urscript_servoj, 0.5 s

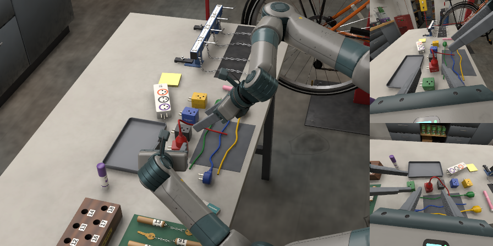R joints 97 45 -91 133 -126 105 -74, 607 -260 168, 63 -28 -72, -40 -91 1, 64. L joints 54 -4 -26 73 -109 82 -46, 699 -183 123, 1 -88 -47, -100 -1 0, 69. Torso joints 654. Camera 458 959 1189, 13 -76 -64, -99 -12 -6
servoj([1.6846, 0.7888, -1.5846, 2.3205, -2.1967, 1.8285, -1.2944]) # right
rq_move(128) # right
servoj([0.9384, -0.0771, -0.4532, 1.2790, -1.9079, 1.4282, -0.8013]) # left
rq_move(118) # left
set_torso([0.654])

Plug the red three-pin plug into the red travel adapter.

halt
